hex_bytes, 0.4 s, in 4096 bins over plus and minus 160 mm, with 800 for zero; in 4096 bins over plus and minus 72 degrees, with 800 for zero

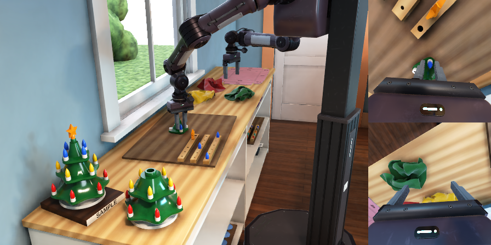R 252 461 1978, 0 100 0, -64 0 -77, 110. L -37 576 1491, 0 100 0, -89 0 -45, 24. Base. Camera 626, -1 35 94, 100 4 0

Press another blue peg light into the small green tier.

80080080080080080000094172664E800800800C85800800800
